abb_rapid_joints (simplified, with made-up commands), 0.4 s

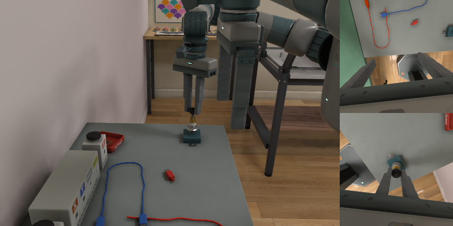R joints 105 32 -96 114 -77 87 -148, 528 -112 108, 0 0 -100, 75 -66 0, 27. L joints 118 46 -89 113 -63 101 -109, 495 223 253, 0 0 -100, 0 -100 0, 128. Torso joints 565. Camera 631 774 483, -3 -91 -40, -100 3 1
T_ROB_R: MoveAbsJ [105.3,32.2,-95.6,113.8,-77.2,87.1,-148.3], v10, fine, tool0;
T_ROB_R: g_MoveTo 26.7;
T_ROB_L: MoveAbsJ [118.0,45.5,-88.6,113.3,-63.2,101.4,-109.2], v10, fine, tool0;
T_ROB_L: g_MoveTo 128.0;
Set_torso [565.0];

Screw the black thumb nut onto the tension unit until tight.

T_ROB_R: MoveAbsJ [104.7,32.2,-96.8,114.1,-78.2,85.8,-137.1], v30, fine, tool0;
T_ROB_R: g_MoveTo 16.4;
